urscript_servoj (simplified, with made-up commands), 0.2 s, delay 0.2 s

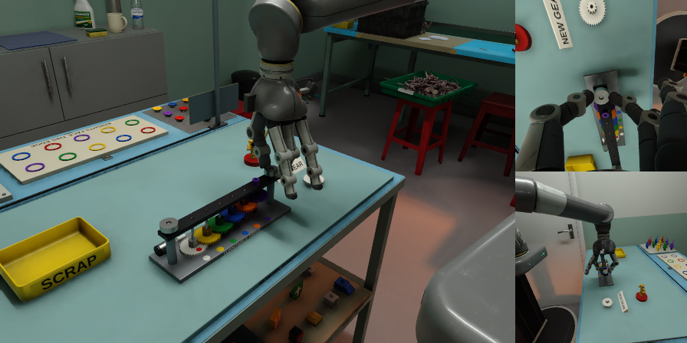R joints 55 62 80 109 -90 86 -154, 572 -1 115, 0 1 -100, -100 6 0, 23, tips 0 -24 175, 30 99 175, 0 23 178, -30 99 175. Torso joints 733. Base. Camera 34 471 493, 68 -55 -49, -62 -79 3
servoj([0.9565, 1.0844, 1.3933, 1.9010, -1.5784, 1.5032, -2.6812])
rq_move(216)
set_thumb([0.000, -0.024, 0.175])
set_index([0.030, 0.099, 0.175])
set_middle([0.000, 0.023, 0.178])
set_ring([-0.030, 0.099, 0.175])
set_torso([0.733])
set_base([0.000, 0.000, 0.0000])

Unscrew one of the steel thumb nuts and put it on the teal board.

servoj([0.9612, 1.0812, 1.3992, 1.9047, -1.5796, 1.5023, -2.4768])
rq_move(204)
set_thumb([0.000, -0.028, 0.175])
set_middle([0.000, 0.025, 0.178])
set_base([0.000, 0.000, 0.0006])
